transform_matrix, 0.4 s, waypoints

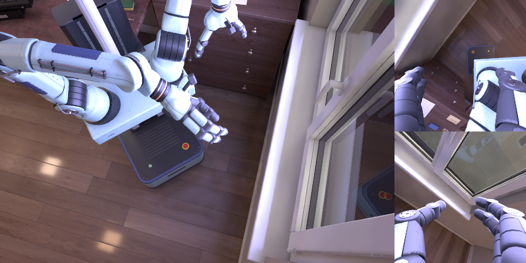R 534 156 1409, 62 51 -60, 78 -30 55, 65, tips 0 -44 177, 15 43 178, -15 43 178. L 229 358 1303, 1 0 -100, 0 -100 0, 152, tips 0 92 177, 15 -91 178, -15 -91 178. Camera 819 -9 2235, -33 12 -93, 49 87 -6
right matrix: -0.105 0.779 0.618 0.534 0.808 -0.296 0.510 0.156 0.580 0.552 -0.599 1.409; gripper: 0.065; thumb: 0.000 -0.044 0.177; index: 0.015 0.043 0.178; middle: -0.015 0.043 0.178
left matrix: 1.000 -0.001 0.006 0.229 -0.001 -1.000 -0.002 0.358 0.006 0.002 -1.000 1.303; gripper: 0.152; thumb: 0.000 0.092 0.177; index: 0.015 -0.091 0.178; middle: -0.015 -0.091 0.178

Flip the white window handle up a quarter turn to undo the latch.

right matrix: -0.088 0.777 0.624 0.536 0.782 -0.335 0.527 0.165 0.618 0.534 -0.578 1.409; gripper: 0.069; thumb: 0.000 -0.046 0.177; index: 0.015 0.045 0.178; middle: -0.015 0.045 0.178
left matrix: 1.000 0.000 0.000 0.225 0.000 -1.000 0.000 0.359 0.000 0.000 -1.000 1.301
